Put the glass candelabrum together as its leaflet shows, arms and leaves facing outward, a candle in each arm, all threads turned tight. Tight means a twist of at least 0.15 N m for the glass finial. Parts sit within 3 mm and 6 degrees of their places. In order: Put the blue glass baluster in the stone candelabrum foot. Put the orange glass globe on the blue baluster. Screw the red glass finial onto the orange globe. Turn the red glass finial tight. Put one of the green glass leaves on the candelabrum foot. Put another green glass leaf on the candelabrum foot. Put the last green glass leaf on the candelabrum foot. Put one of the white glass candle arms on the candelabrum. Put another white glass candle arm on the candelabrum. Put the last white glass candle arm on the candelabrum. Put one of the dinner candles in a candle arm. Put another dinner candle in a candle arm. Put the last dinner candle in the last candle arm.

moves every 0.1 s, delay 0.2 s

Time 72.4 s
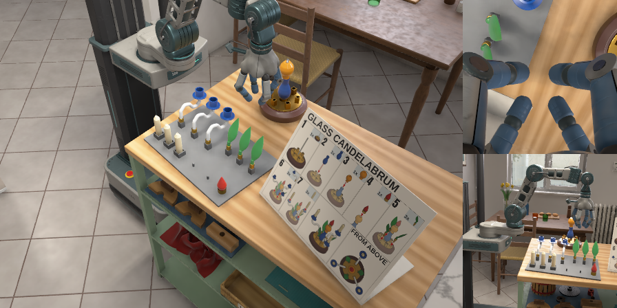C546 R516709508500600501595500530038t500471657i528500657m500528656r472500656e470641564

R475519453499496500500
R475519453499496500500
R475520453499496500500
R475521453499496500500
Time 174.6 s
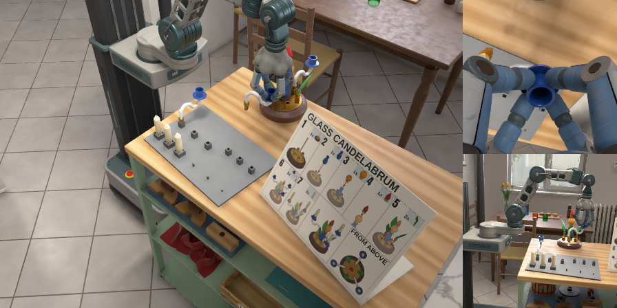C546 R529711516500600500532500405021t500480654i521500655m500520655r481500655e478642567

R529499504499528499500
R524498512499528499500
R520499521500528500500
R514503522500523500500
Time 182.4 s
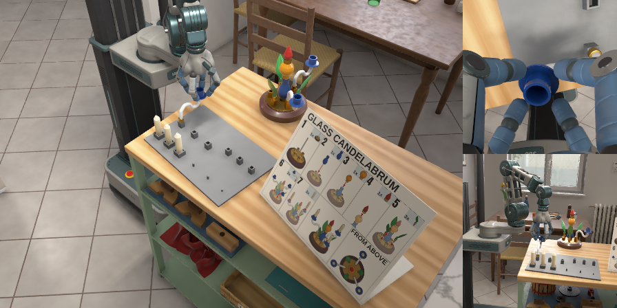C546 R471730544500600500403500523047t500467657i533500657m500533657r467500658e453636608

Rt500511500i488500500m500488500r512500500
Rt500511500
Rt500507497i488500495m500488495r512500495
Rt500517491i473500485m500473485r527500485
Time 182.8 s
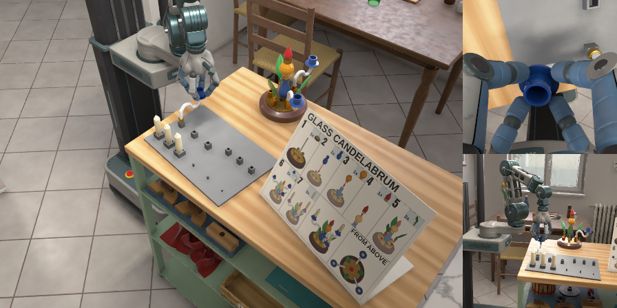C546 R471730544500600500403500523034t500474657i527500657m500526658r474500658e453636608

Rt500526483i463500473m500462472r540500471
Rt500521488i470500481m500470480r533500479
Rt500520490i471500483m500471482r531500481
Rt500522488i468500479m500467478r535500477
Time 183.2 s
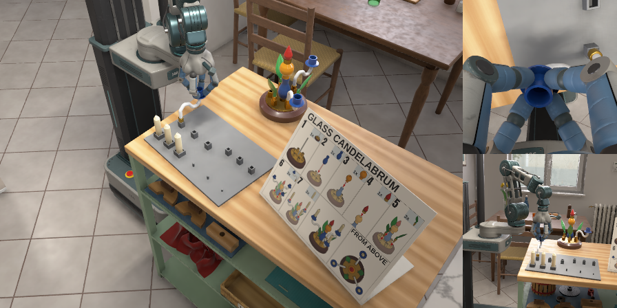C546 R471730544500600500403500523022t500479655i520500655m500520655r479500656e453636608

Rt500525485i464500474m500463473r539500472
Rt500526484i462500472m500462471r540500470
hold
R499495500
R499487499
R499478499500499500500
R499471499500497500500
R502470501500491501500t500523487i466500477m500465476r537500474
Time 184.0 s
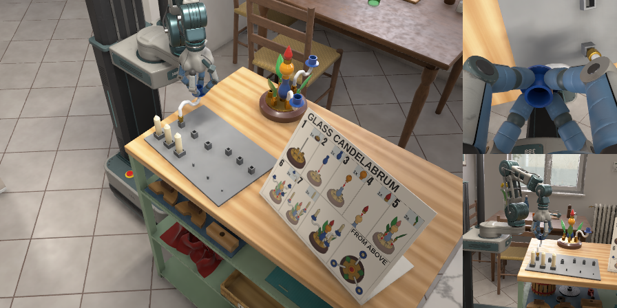C546 R470727544500600500403500522021t500479655i520500655m500520655r479500656e453637609

R508475506501481501500t500526485i463500473m500462472r540500470e490503505
R514483510501474500500
R516489511500471500500
R518493512500470500500
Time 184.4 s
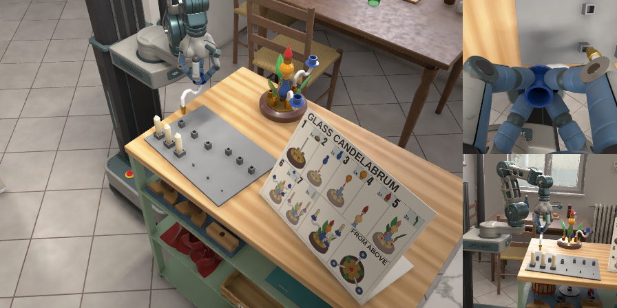C546 R473715546500600500400500503021t500479655i520500655m500520655r479500656e450638613

R519495513501470500500
R519496513501470500500
R519496513500470500500
R520497513500470500500
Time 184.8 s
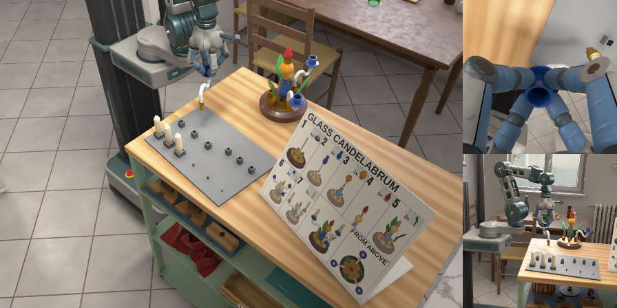C546 R480712551500600500408500460021t500479655i520500655m500520655r479500656e447639614

R520497513500470500500
R521497513501470500500
R522497514501470500500
R522498514500470499500
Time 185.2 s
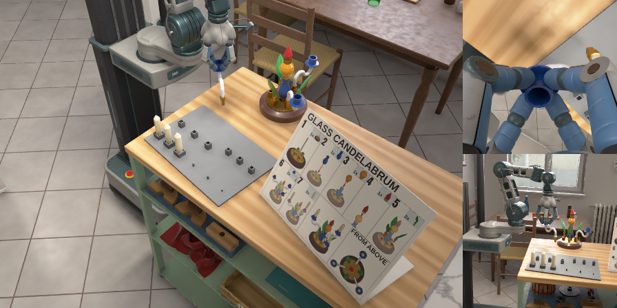C546 R489711556499600499435499424021t500479655i520500655m500520655r479500656e444639613

R523498513500471499500
R524498513500471500500
R526498512500470500500
R527499510501470500500
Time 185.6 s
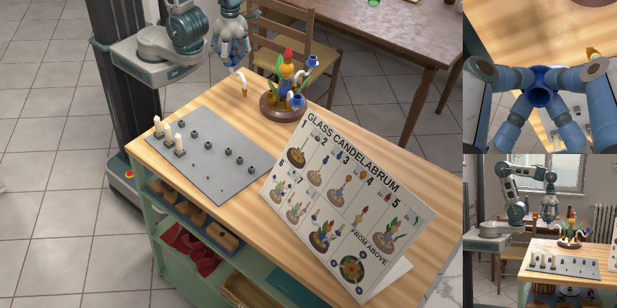C546 R498710562500600500473499404021t500479655i520500655m500520655r479500656e444638610

R528501509501470499500
R524505506500475499500
R515510504500485499500
R507510502500493500500
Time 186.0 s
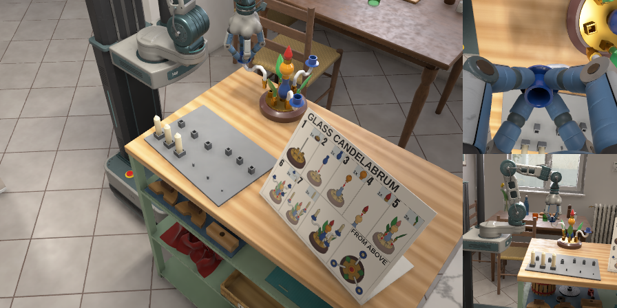C546 R511711567499600500521500402021t500479655i519500655m500520655r479500656e450635603

hold
hold
hold
R499503498500497499500i463499472r541499469
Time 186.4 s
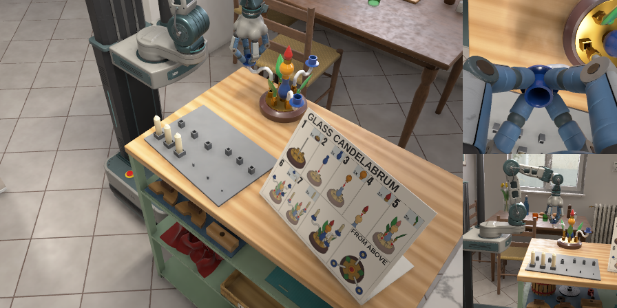C546 R513714567499600500527500404021t500479655i520500655m500520655r479500656e451635602

R500506497500494499500
R500507498
R500506500
R500506500
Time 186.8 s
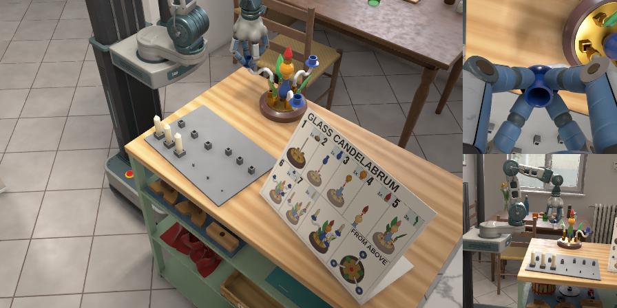C546 R513715566500600500532500405021t500479655i520500655m500520655r479500656e451635602

R500506500
R501506501
R502508501
R502510501
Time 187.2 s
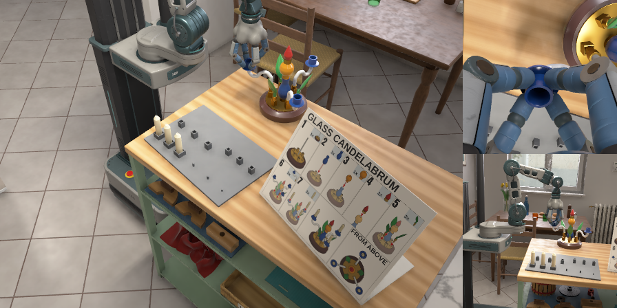C546 R513718566500600500532500405021t500479655i520500655m500520655r479500656e452635601

R501510500
R501506500
hold
hold
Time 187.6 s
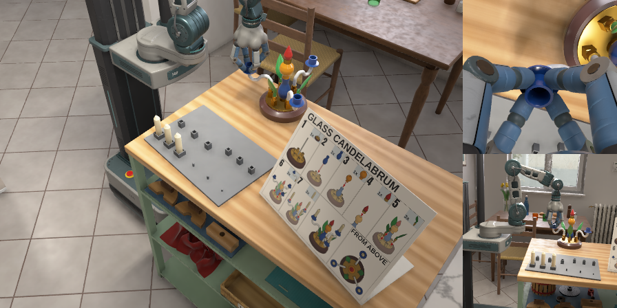C546 R513722567500600500532500405021t500479655i520500655m500520655r479500656e453635600

Rt500520489i470499481m500470480r533499478
Rt500507497i489500495m500489495r512500494
Rt500499500i501500500m500501500r499500500
Rt500497500i503500500m500503500r497500500
R500501500t500497500i503500500m500503500r497500500
R500501500
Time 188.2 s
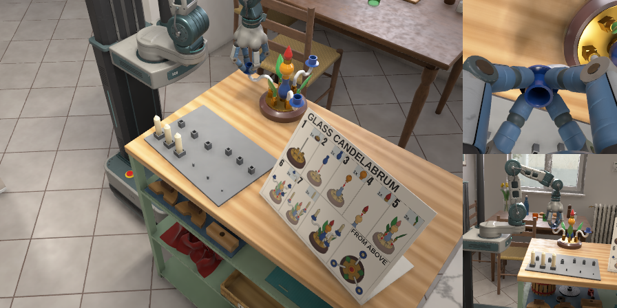C546 R513722567500600500532500405024t500478655i521500655m500521656r478500656e454635600

hold
hold
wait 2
Rt500495501i506500501m500506501r495500501
Rt500494501i507500501m500508501r494500501
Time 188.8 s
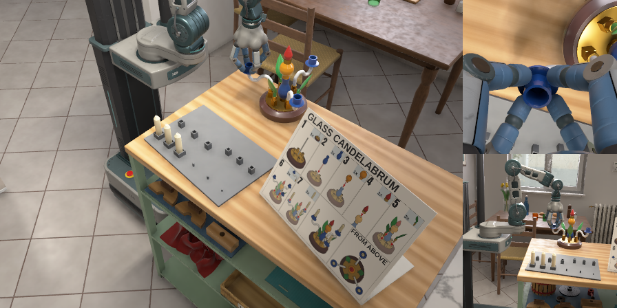C546 R514722567500600500532500405030t500475655i523500655m500523656r475500656e453635601

Rt500493502i507500502r494500501
Rt500497501i505500501m500505501
Rt500498501r498500500
hold
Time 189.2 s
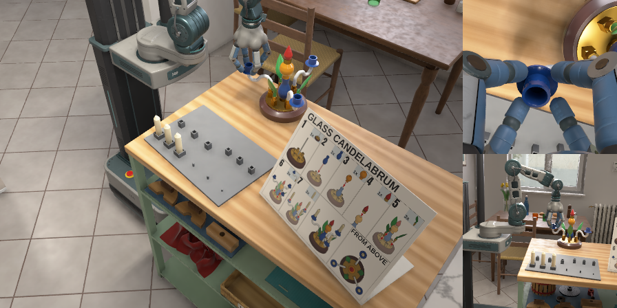C546 R513722567500600500532500405043t500469657i530500657m500530657r469500657e453635601

Rr499500500
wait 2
R500491500
R498482498
R489477488500502500500
R479478476500504500500t500505500i496500500m500496500r504500500
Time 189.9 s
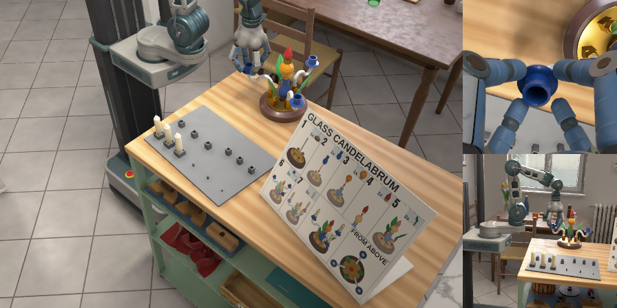C546 R514721567500600500532500405045t500468658i532500657m500532657r468500657e453635601

R470485466500506500500
R465495460501507501500i496500500m500495500r504500500
R463501457501507501500t500504498i495500498m500494498r505500498
R462504456500507500500t500511495i483500493m500483493r517500493
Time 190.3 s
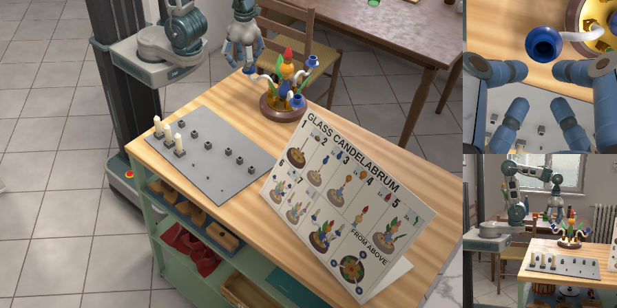C546 R506712558501600500527499404040t500471658i530500657m500530657r470500657e448635601

R462506457499507500500t500504499i495500498m500495498r506500498
R462506457499507501500t500508497i488500495m500488495r512500495e494498480
R464507456499507501500t500493503i508500504m500509504r492500504
R463507456500506500500i508500504
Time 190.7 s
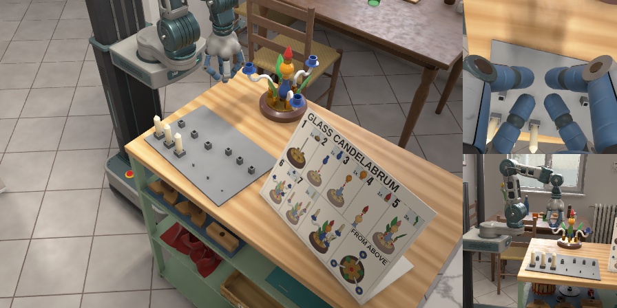C546 R490714540501600501517500401020t500480654i519500653m500518653r481500653e446635595

R464507456500506500500t500493503
R465507456499507500500r495500502
R465508455499507500500
R466509456499507500500
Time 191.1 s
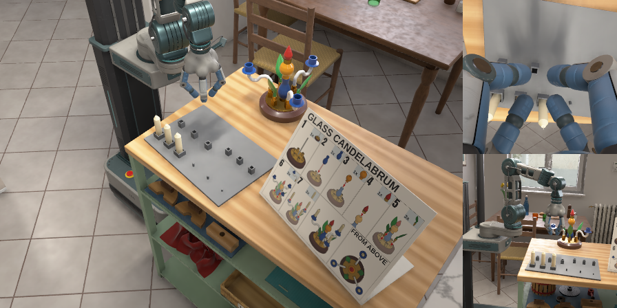C546 R474716521500600501507501400033t500474657i525500657m500525657r475500657e444634584

R469513459499506500500
R474517465499505500500
R485519479499503501500
R495517493
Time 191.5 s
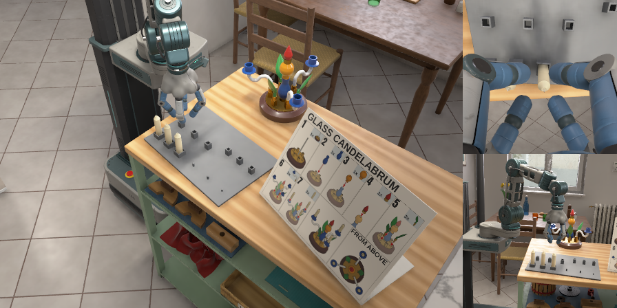C546 R458722501501600501497501400035t500473657i527500657m500527657r473500657e442636566

R501510501
R501503501
hold
hold
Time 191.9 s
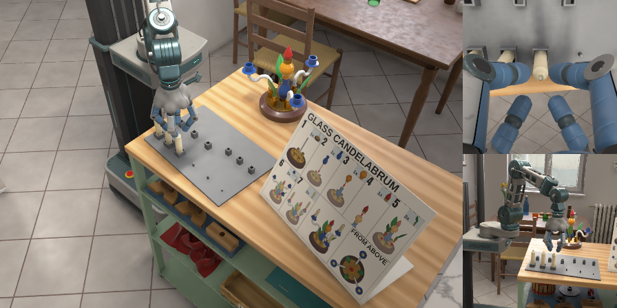C546 R456727497500600500495500400035t500473657i527500657m500527657r473500657e442636563

hold
hold
R501508501
R501517501
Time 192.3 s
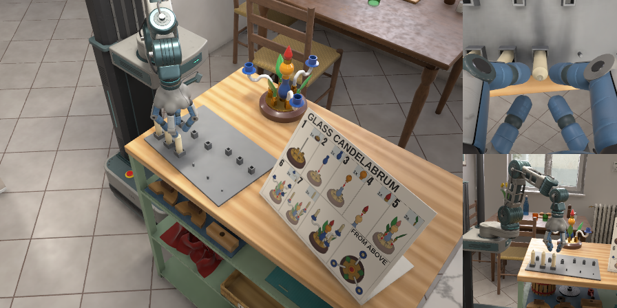C546 R456727497500600500495500400035t500473657i527500657m500527657r473500657e442636563

R501524501
R500527500500500499500
R500525500
R500519500
